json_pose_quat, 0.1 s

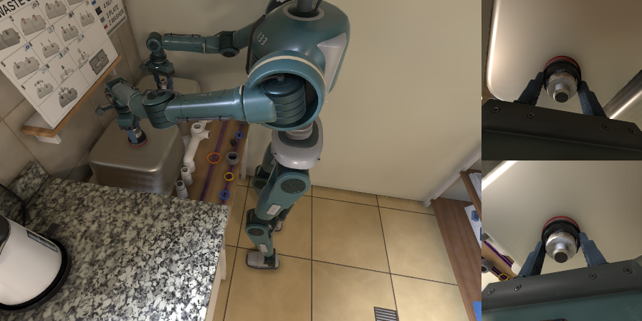R 578 -272 170, 0 1 -100, 96 -27 -1, 58. L 580 50 173, -1 -1 -100, 23 -97 0, 58. Base. Camera 73 738 927, 9 -64 -77, -99 -16 2
{"right": {"position": [0.578, -0.272, 0.170], "rotation": [0.004, -0.796, -0.606, -0.001], "gripper": 0.058}, "left": {"position": [0.580, 0.050, 0.173], "rotation": [0.003, 0.993, 0.118, -0.007], "gripper": 0.058}, "base": [0.000, 0.000, 0.000]}

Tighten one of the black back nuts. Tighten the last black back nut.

{"right": {"position": [0.577, -0.271, 0.170], "rotation": [0.008, -0.920, -0.392, 0.005], "gripper": 0.048}, "left": {"position": [0.580, 0.049, 0.173], "rotation": [0.006, 0.993, -0.117, -0.003], "gripper": 0.048}}
